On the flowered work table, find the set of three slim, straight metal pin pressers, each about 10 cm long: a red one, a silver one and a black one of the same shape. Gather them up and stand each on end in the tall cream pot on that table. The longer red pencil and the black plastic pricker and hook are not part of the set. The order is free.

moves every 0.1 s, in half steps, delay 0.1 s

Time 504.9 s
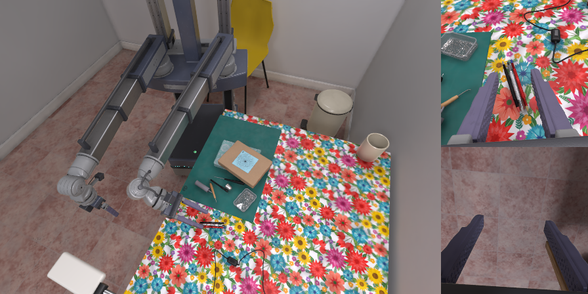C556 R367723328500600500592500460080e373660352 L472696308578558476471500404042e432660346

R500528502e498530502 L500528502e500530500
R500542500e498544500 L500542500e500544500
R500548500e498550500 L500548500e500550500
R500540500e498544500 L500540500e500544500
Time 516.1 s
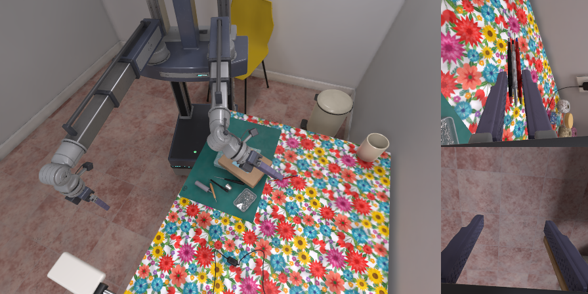C556 R367703328500600500592500460080e373640352 L544675338578555470543418462018e494640381

L631486557441464516500
L629486557441466516500
L631486557439466516500
L631486557440466518500
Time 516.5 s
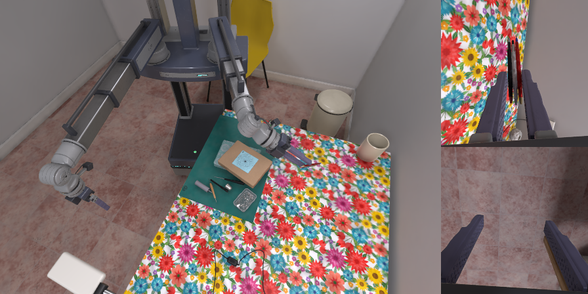C556 R367703328500600500592500460080e372640352 L569673348579552467557418506018e514640393

L629488557442466518500
L629488557442466518500
L629486557440468518500
L631486559438468521500
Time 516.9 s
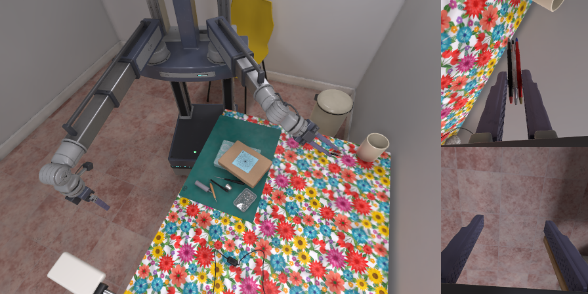C556 R367703328500600500592500460080e372640352 L593671359580549465560436548018e533640404

L629486557440470520500
L631486557440468520500
L631486557440470520500
L622488554444472520500
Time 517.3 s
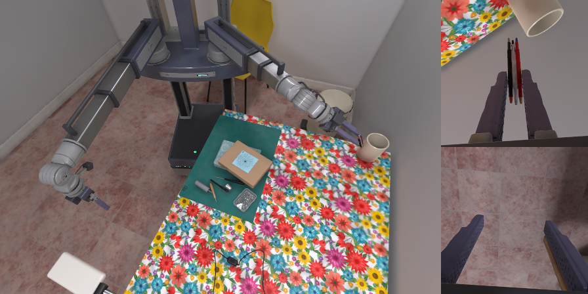C556 R367703328500600500592500460080e372640352 L618669369581546463554470579018e553640413

L608488549450476517500
L582490536461482514500
L553492525475488509500
L528494513486492503500
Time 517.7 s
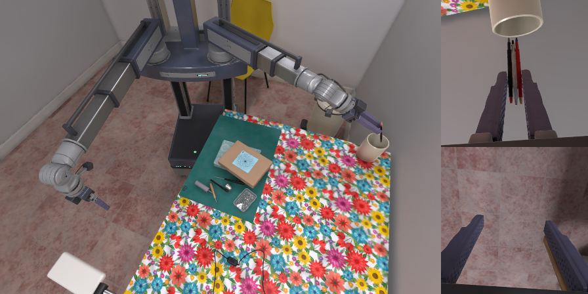C556 R367703328500600500592500460080e372640352 L635668377581544461545498589018e567640420

hold
hold
hold
L500508500502502504500
L504518498505502510500
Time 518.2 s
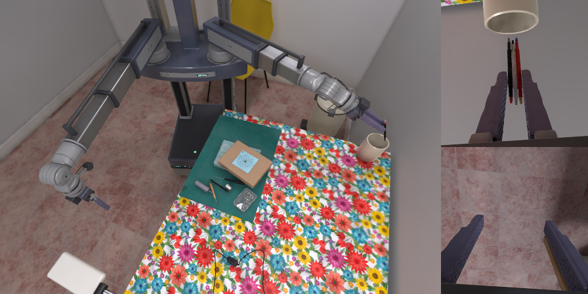C556 R367703328500600500592500460080e373640352 L636668377581543461543500590018e568640420

L508534497508500517500
L512544497510500523500
L514552497513500527500
L516552496513500527500
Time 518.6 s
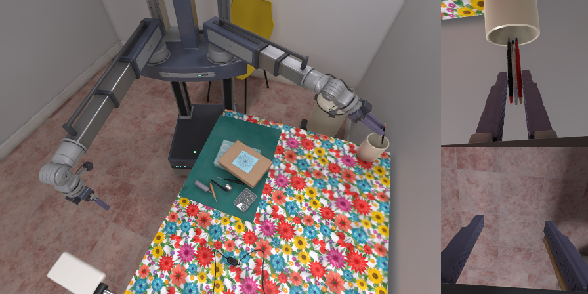C556 R367703328500600500592500460080e373640352 L638674377576554463543500590018e574640417

L514552495513500527500
L515548492513500527500
L515546492513500527500
L515544492513500527500
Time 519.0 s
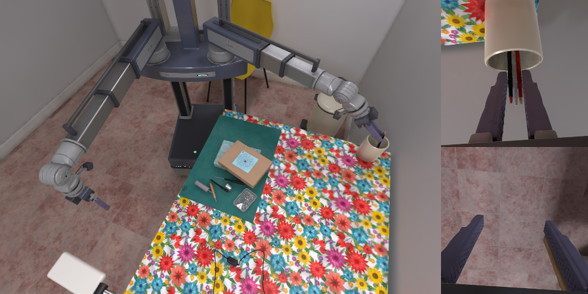C556 R367703328500600500592500460080e372640352 L641684375565570469543500590018e584640412

L514538495513500525500
L510528495510500519500
L508518497507500513500
L504510500505500510500
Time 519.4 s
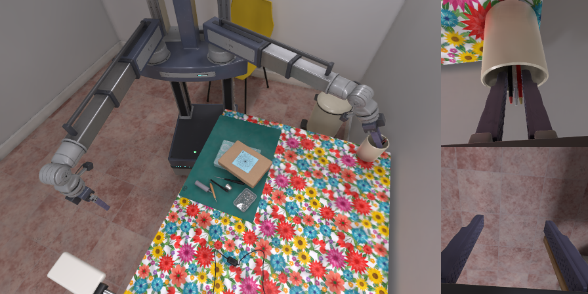C556 R367703328500600500592500460080e373640352 L643691374553581474543500590018e592640407

L502504500
hold
hold
hold
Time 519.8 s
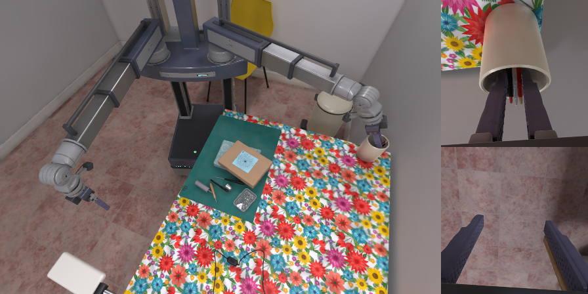C556 R367703328500600500592500460080e373640352 L644692374551583476543500590018e594640406

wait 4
L498498500500500500510
L498498500500500500503
L498494500498500498500
L498488502495500492500
L498476502493500487500
L496464502490500477500
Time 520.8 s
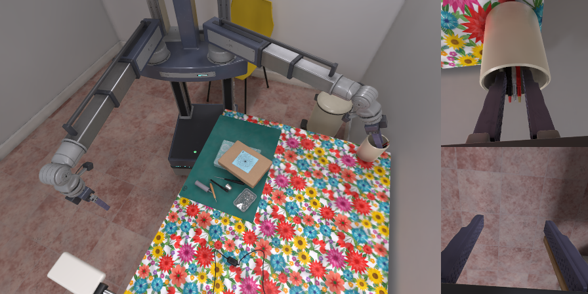C556 R367703328500600500592500460080e373640352 L644691374554580474543500590021e592640408

L490450505485500469540
L481438510482500466540
L462434518482500464540
L441436528485500467540
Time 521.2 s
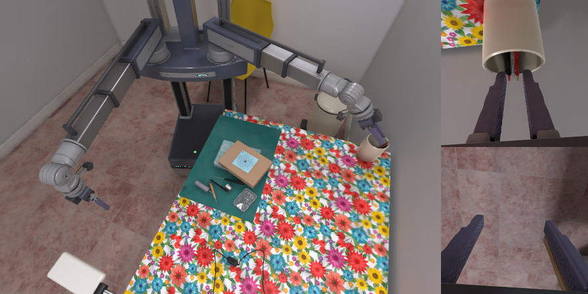C556 R367703328500600500592500460080e373640352 L641681375569564467543500590026e580640414

L433446531487500473540
L441460528492500481540
L462476518495500488536
L481488510
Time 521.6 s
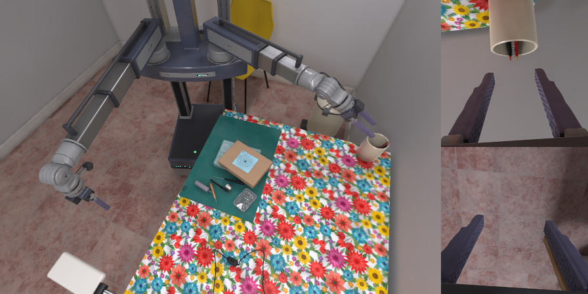C556 R367703328500600500592500460080e373640352 L630673381577552463543500590061e565640422

hold
L500498500
hold
hold
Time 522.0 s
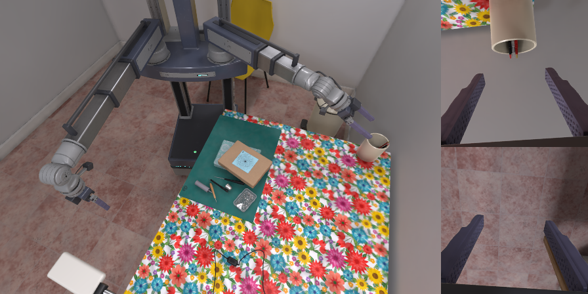C556 R367703328500600500592500460080e373640352 L629673381577552463543500590080e564640423

hold
hold
hold
hold
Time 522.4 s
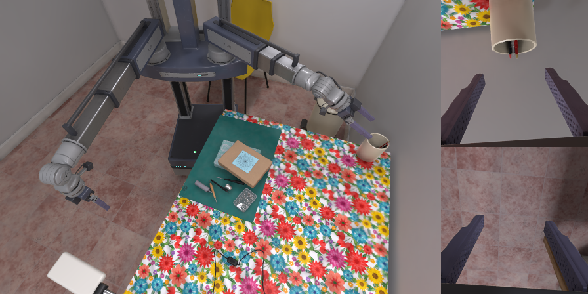C556 R367703328500600500592500460080e372640352 L629673381577552463543500590080e564640423

hold
hold
hold
hold
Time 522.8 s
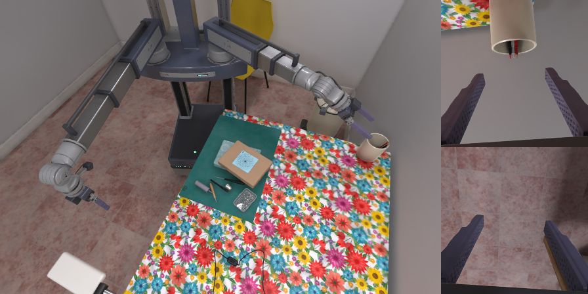C556 R367703328500600500592500460080e372640352 L629673381577552463543500590080e564640423

done
